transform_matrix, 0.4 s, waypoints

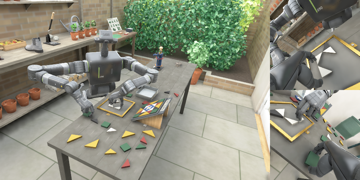R 434 -242 28, 0 0 -100, 70 71 0, 44, tips 15 15 124, 24 74 126, 6 74 125, -10 42 56, -22 42 51. L 434 -23 53, -1 0 -100, 76 65 -1, 65, tips 15 -7 124, 24 -87 125, 6 -87 125, -10 -40 64, -22 -39 58. Base. Camera 1507 -431 823, -78 40 -48, 42 90 7
right matrix: -0.712 0.702 -0.001 0.434 0.702 0.712 0.002 -0.242 0.002 0.001 -1.000 0.028; gripper: 0.044; thumb: 0.015 0.015 0.124; index: 0.024 0.074 0.126; middle: 0.006 0.074 0.125; ring: -0.010 0.042 0.056; little: -0.022 0.042 0.051
left matrix: -0.649 0.761 -0.011 0.434 0.761 0.649 0.004 -0.023 0.011 -0.006 -1.000 0.053; gripper: 0.065; thumb: 0.015 -0.007 0.124; index: 0.024 -0.087 0.125; middle: 0.006 -0.087 0.125; ring: -0.010 -0.040 0.064; little: -0.022 -0.039 0.058
base: 0.000 0.000 0.000

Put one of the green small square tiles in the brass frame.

right matrix: -0.713 0.702 0.000 0.403 0.702 0.713 -0.001 -0.169 -0.001 -0.001 -1.000 0.067; gripper: 0.029; thumb: 0.016 0.030 0.122; index: 0.023 0.067 0.124; middle: 0.006 0.067 0.124; little: -0.021 0.042 0.051
left matrix: -0.996 0.088 0.002 0.512 0.089 0.996 0.005 -0.075 -0.001 0.005 -1.000 0.054; gripper: 0.066; thumb: 0.015 -0.006 0.124; ring: -0.010 -0.040 0.066; little: -0.021 -0.039 0.059
